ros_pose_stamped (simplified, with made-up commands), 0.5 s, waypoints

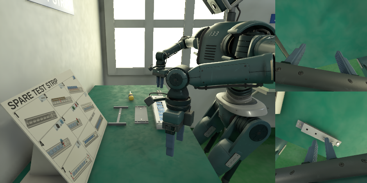R 301 -340 62, 0 0 -100, 67 -75 0, 20. L 341 410 86, 0 0 -100, -50 -87 0, 80. Base. Camera 453 887 402, 0 -96 -30, -100 0 0
right_pose: {position: {x: 0.3007, y: -0.3399, z: 0.0620}, orientation: {x: 0.934, y: 0.356, z: 0.002, w: 0.001}}
right_gripper: {position: 0.0198}
left_pose: {position: {x: 0.3409, y: 0.4100, z: 0.0862}, orientation: {x: 0.966, y: -0.259, z: -0.001, w: 0.002}}
left_gripper: {position: 0.0800}
base: {forward: 0.0000, left: 0.0000, turn_left: 0.000}

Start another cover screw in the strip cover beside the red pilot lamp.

right_pose: {position: {x: 0.3002, y: -0.3537, z: 0.0611}, orientation: {x: 0.925, y: 0.380, z: 0.000, w: 0.001}}
left_pose: {position: {x: 0.3409, y: 0.4099, z: 0.0862}, orientation: {x: 0.966, y: -0.259, z: -0.001, w: 0.002}}
